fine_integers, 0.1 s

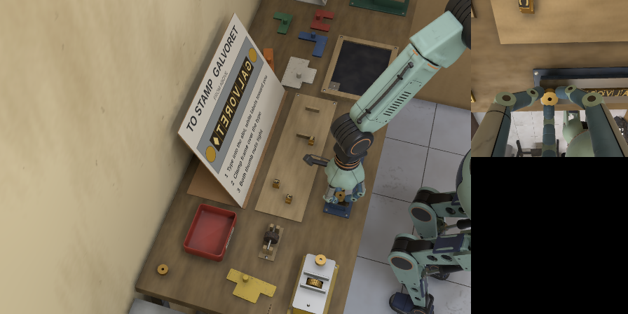R 292 313 53, -1 -1 -100, -35 -94 1, 21, tips 0 -18 146, 16 10 146, -17 9 146. Base. Camera 90 1174 1422, 29 -50 -81, -88 -48 -2
29224,31343,5305,30824,-5573,-126,2056,0,-1766,14649,1561,982,14630,-1665,860,14646,0,0,0

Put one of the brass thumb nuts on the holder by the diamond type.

29215,31342,5383,31309,47,-99,2465,0,-2070,14646,1870,1072,14628,-1910,1070,14643,-1,-1,0
